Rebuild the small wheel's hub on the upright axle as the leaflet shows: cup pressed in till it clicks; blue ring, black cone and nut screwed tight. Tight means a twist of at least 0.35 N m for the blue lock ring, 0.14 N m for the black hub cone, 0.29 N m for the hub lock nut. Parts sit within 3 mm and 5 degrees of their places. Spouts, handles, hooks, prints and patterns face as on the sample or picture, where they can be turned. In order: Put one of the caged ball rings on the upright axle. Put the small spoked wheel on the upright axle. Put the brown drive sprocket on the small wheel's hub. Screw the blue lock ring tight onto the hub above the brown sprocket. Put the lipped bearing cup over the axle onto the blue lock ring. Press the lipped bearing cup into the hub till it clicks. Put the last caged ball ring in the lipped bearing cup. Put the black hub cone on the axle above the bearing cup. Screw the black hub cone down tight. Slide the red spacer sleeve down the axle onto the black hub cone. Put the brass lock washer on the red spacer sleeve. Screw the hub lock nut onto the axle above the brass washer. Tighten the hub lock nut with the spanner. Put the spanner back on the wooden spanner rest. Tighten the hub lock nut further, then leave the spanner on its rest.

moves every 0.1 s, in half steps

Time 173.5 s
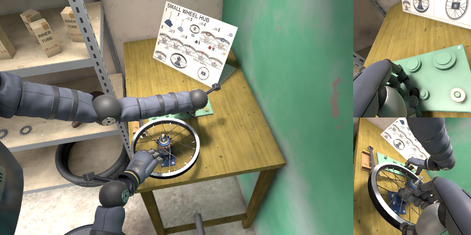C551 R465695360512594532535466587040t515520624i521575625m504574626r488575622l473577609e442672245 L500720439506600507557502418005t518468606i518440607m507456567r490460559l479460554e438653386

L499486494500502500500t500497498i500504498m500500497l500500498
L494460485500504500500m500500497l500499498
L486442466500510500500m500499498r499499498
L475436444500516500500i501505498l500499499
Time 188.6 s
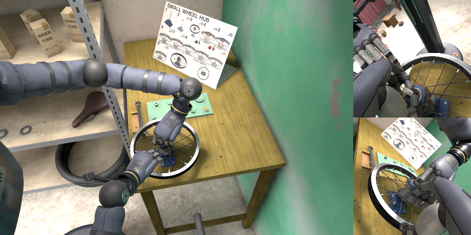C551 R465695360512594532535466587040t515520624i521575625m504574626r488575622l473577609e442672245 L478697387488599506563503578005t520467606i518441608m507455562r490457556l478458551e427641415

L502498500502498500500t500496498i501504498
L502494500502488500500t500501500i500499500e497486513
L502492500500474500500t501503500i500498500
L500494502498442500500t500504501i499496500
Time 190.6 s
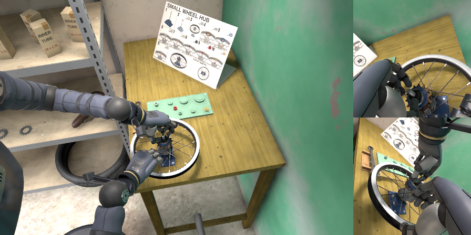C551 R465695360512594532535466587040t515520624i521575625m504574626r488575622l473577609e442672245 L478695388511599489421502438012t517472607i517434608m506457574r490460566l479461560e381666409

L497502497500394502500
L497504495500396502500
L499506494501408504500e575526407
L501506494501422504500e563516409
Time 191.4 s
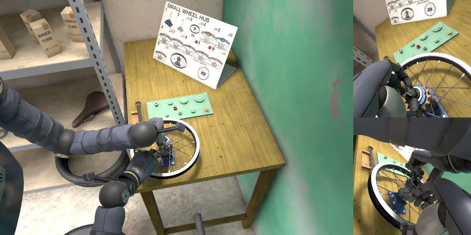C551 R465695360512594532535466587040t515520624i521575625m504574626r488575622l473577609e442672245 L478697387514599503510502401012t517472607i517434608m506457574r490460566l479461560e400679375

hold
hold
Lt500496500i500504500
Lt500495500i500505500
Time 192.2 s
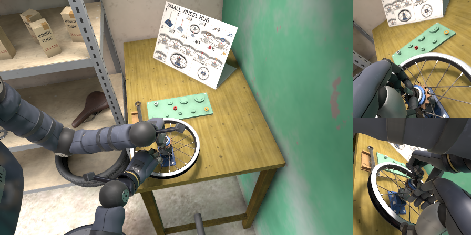C551 R465696360512594532535466587040t515520624i521575625m504574626r488575622l473577609e442672245 L478697387514599502504502400007t517470606i518440608m506457574r490460566l479461560e399679376

L500500502500564500500t501495498i501505497m500500499r500500499l500500499
L500502500500598500500t501488496i502509494m500500497r500500497l500500497
L500500500500612500500t502484493i503513491l501500497e417464614
L500500502500614500500t501486493m500500497r500500497
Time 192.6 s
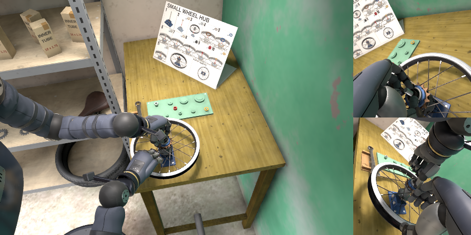C551 R465695360512594532535466587040t515520624i521575625m504574626r488575622l473577609e442672245 L478697387512599494443502418005t519468606i518440608m506457572r490460564l479461557e385675393

L502500501500616498500t500484493i503516491m500500497r500500497l501499497
L502500500500614498500m500500497r500500497
L502500500498608500500t500485492m500500497r500500497l500500498
L502502500498602500500i502517490m500500497r500500497l500500498
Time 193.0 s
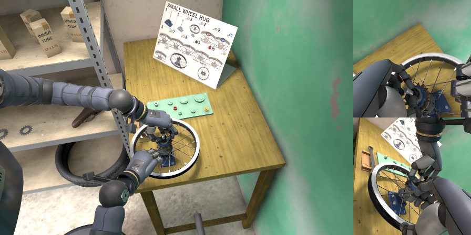C551 R465695360512594532535466587040t515520624i521575625m504574626r488575622l473577609e442671245 L478697387503599487401501489004t517468607i520440609m506457568r490460560l479460554e377658419

L502502500500596498500
L501500498500592498500m500500497r500499498l500499498e547428553
L502502500498590500500e562440537
L502502501498588500500
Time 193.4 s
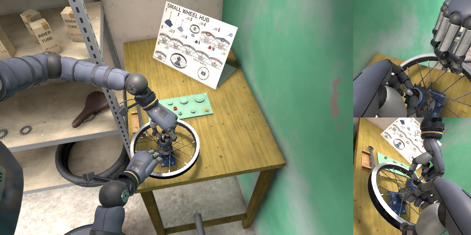C551 R465696360512594532535466587040t515520624i521575625m504574626r488575622l473577609e442672245 L478697387494599487418502557005t518468607i518440609m506456565r490459558l479460552e387642431

L502502500500590500500m500499498r499499499l500499499
L500502498500598500500
L500502498500608500500
L500502498500614500500m500499500r500499499e608494461
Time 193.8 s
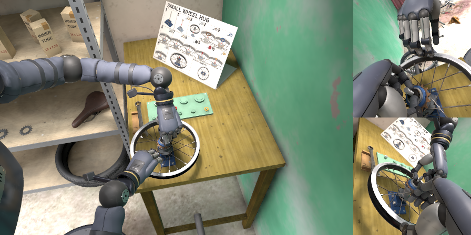C551 R465695360512594532535466587040t515520624i521575625m504574626r488575622l473577609e442672245 L478697387487599495478502597005t519468607i518440609m506456563r490459557l478459551e405644425

L498502499500614500500
L498500499502606500500
L498500499502592500500e571482461
L498500500500562500500
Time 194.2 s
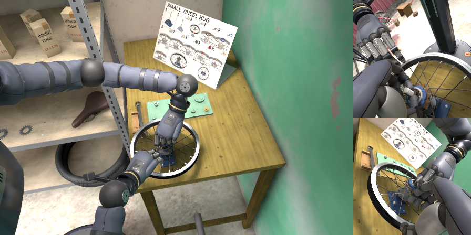C551 R465695360512594532535466587040t515520624i521575625m504574626r488575622l473577609e442672245 L478697387487599506554502584005t519468607i518440609m506455563r490458556l478459551e425641416

L500500500500526500500t499486493i503515491r500499499
Lt499486492
hold
Lt500487493
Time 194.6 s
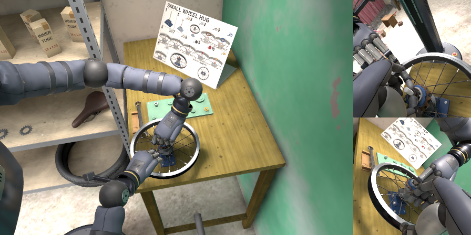C551 R465695360512594532535466587040t515520624i521575625m504574626r488575622l473577609e442672245 L478697387488599507563502577005t517468607i520440609m506455563r490457556l478459551e427640414

Lt501494497i500508496
L500498500t501500500i499500500
L500496500500492500500t501502500i499498500
L500494500500482500500t501504501i500497500e489494513
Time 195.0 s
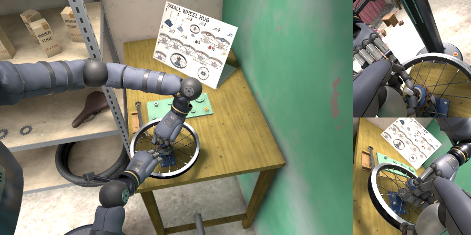C551 R465696360512594532535466587040t515520624i521575625m504574626r488575622l473577609e442672245 L478696387488599507561502579006t517468607i519439609m506455563r490457556l478459551e427640415

L500494500500456500500t500505500i500496499
L500496502500422500500i499495499m500501503r500502502l500501501
L500498502500402500500t500501499m500500506r500501504l500501503
L501500504500396498500i498499499m500500506r500503505l501503504
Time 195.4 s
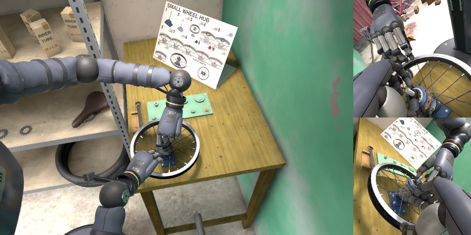C551 R465696360512594532535466587040t515520624i521575625m504574626r488575622l473577609e442672245 L478696387486599500514502599013t517473607i519434608m506455566r490459558l478459552e416641422

L501500504498396499500m500500506r500501506l501501505e403494549
L499500502498396500500m500501505
L498498500500400500500m500501504r500499503l500500503
L499498502500408498500m500500502r500500502
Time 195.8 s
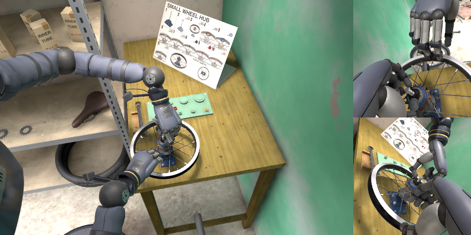C551 R465696360512594532535466587040t515520624i521575625m504574626r488575622l473577609e442672245 L478696387489599490440501580012t517473606i517434608m506456573r490460564l479461557e396639431

L499500502500414498500m500500501r500500502l500500502
L500500498500416500500m500500501e445510500
L499500496498418500500r500500501e447552475
L497502497500412500500e449588448
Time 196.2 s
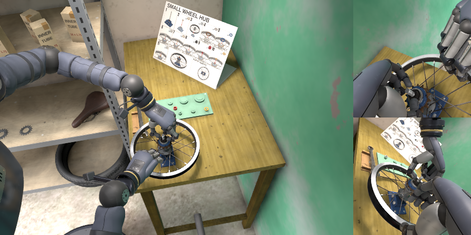C551 R465695360512594532535466587040t515520624i521575625m504574626r488575622l473577609e442672245 L478696387498599486404502529012t517473606i517434608m506456574r490460566l478461559e383641431

L498502500500404500500e461600431
L499500504500398500500
L499500502502396501500
L498502500502396501500
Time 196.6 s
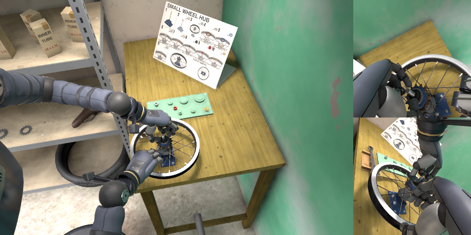C551 R465695360512594532535466587040t515520624i521575625m504574626r488575622l473577609e442672245 L478695387508599488410502457012t517473606i517434608m506456574r490460566l478461559e379662415

L498502500500394502500
L497502497500394502500
L497504495500396502500
L499506494501404504500e576528404
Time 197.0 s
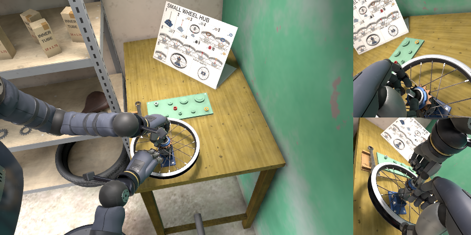C551 R465695360512594532535466587040t515520624i521575625m504574626r488575622l473577609e442672245 L478696388516599497468502405012t517473606i517434608m506456574r490460566l478461559e390676391

L501508494501418504500e568520402
L499508496499444504500e543514412
L497506495499476504500e520506452
L499500496500494502500
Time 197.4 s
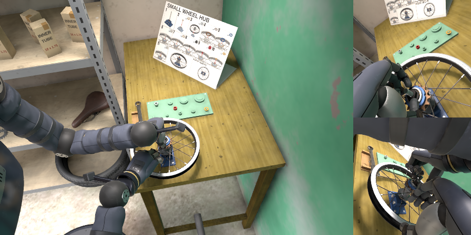C551 R465695360512594532535466587040t515520624i521575625m504574626r488575622l473577609e442672245 L478697387514599503510502400012t517473606i517434608m506456574r490460566l478461559e400679375

L500500498
Lt500499500i500501500
Lt500495500i501505500
L500500498500502500500
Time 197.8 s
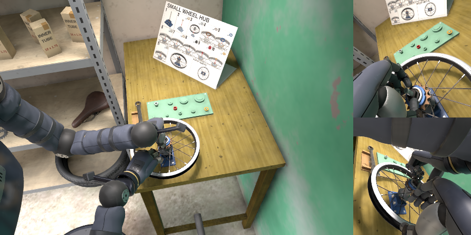C551 R465696360512594532535466587040t515520624i521575625m504574626r488575622l473577609e442672245 L478697387514599503510502401010t517471606i518436608m506456574r490460566l478461559e400679375

L500500498500504500500t500496500i500505500
Lt500502500i500505500
L500500502500510500500i500501500
L500500502500520500500t500495497i501505497m500500498r500500499l500500499
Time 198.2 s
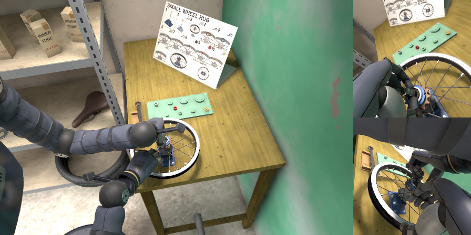C551 R465695360512594532535466587040t515520624i521575625m504574626r488575622l473577609e442672245 L478697387514599503506502400007t518470607i518440608m506456574r490460566l478461559e399679376

L500500500500548500500t501488495i502510494m500500497r500500497l501500497
L500500502500586500500t502486493i503513492m500500497e431488582
L501500504500608500500t501487493m500500497r500500497l501499497
L501500504500614500500t502485493i502515492m500500497r500500497e423454620
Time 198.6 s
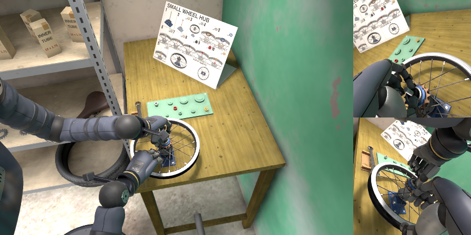C551 R465695360512594532535466587040t515520624i521575625m504574626r488575622l473577609e442672245 L478697387513599495451502413004t517468606i522441608m506456571r490460563l479460556e386676391

L504500501500616498500m500500497r500500497l500500498
L502502501500616500500i500515491m500500497r500500497l500500498
L502502501498610500500t502485492m500500497r500500497l500500498
L502502500498602500500
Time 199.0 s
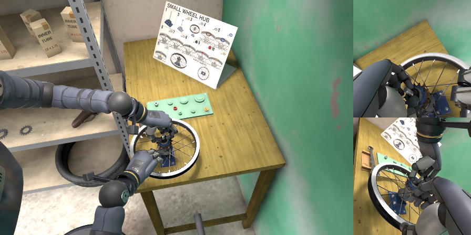C551 R465695360512594532535466587040t515520624i521575625m504574626r488575622l473577609e442672245 L478697387504599487402501481005t518468607i519440608m506456567r491460559l479460554e378660417

L502502500498596499500m500500497r500499498l500499498
L501502498498592499500e538426557
L501502498500588498500e554430545
L502502500500588498500m500499499r499499499l500499499
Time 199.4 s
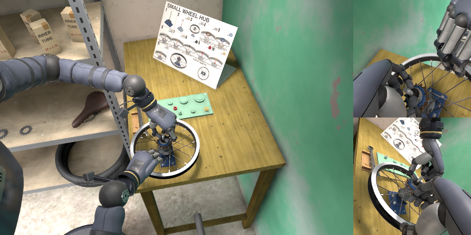C551 R465696360512594532535466587040t515520624i521575625m504574626r488575622l473577609e442672245 L478697387495599487413502549004t517468607i520440608m506456564r491459557l478459552e386643430

L502502500500590500500e566496493
L501502498500594500500
L501502498500602500500i501516490r500498499
L500502498500612500500
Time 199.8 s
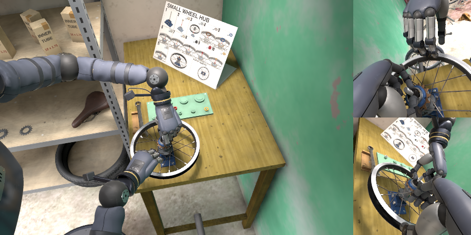C551 R465695360513594532535466587040t515520624i521575625m504574626r488575622l473577609e442672245 L478697387488599493467502594005t518468607i520440608m506455563r490458556l478458551e402644426

L499502496500616500500e609492456
L497502497500612500500
L498500499500598500500
L498500499502578501500e560482468
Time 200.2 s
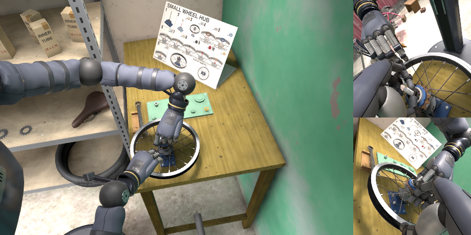C551 R465696360512594532535466587040t515520624i521575625m504574626r488575622l473577609e442672245 L478697387487599504547503588004t517467606i521440608m506455563r490457556l478458551e423642417

L498500499502544500500
L498500500500514500500
hold
hold
